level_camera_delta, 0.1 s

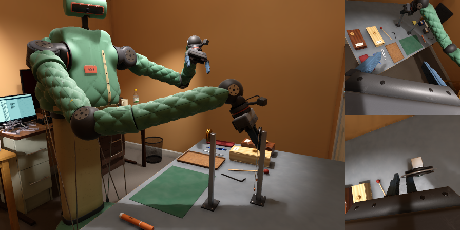R 300 276 759, 49 85 -20, -49 7 -87, 17. L 140 32 1275, 6 67 -74, -91 -27 -31, 110. Camera 467, 0 22 98, 100 0 0

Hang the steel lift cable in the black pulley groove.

R488489508 L500500500500500500500
